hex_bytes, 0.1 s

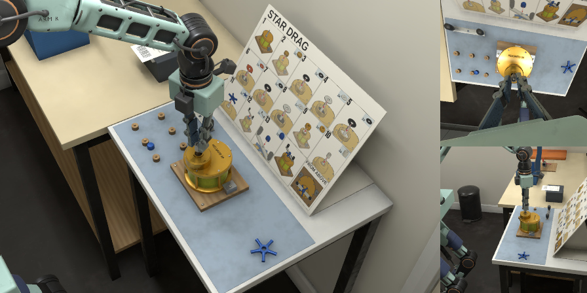R -37 920 805, 0 100 1, 81 0 -58, 15. Base. Camera 1857, 1 76 65, 100 -1 0

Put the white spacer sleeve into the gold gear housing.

800801846800800800EA3800800800
